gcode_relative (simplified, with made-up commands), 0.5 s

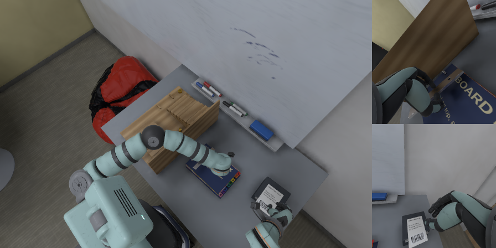R 548 -302 1035, 32 39 -87, 77 -64 0, 13, tips 12 26 104, 18 52 105, 3 52 105. L 545 36 828, 1 3 -100, 5 -100 -3, 7, tips 15 -25 90, 15 -52 92, 5 -37 53. Base. Camera 307 -203 1872, 26 37 -89, 72 -69 -8

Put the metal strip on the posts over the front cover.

T1 G91 G1 X0.0 Y0.0 Z0.0 A0.0 B0.0 C0.0 S12.9
T2 G91 G1 X0.5 Y-2.9 Z-20.4 A0.2 B0.1 C-0.1 S0.0
